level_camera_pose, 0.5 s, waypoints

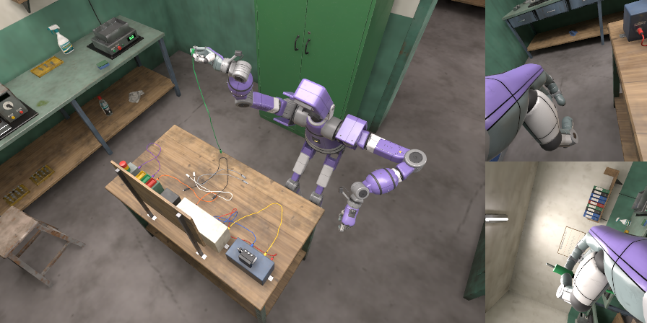R -269 716 1064, -86 -35 -37, -40 0 92, 0, tips 18 36 105, 19 55 107, 7 45 63, -11 43 56. L 385 1485 641, -24 97 5, 21 0 98, 11, tips 17 -28 106, 18 -66 108, 7 -43 74, -10 -40 66. Base. Camera 2427, -6 81 58, 100 8 0
R433679516414465463460500592000t500500500i500500500m500500500r500500500 L596871410476597505521500598011t500500500i500500500m500500500r500500500 B500500500

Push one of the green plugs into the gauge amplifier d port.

R432679516414467462459500591000t503517491i504481486 Lt500501500m500499499
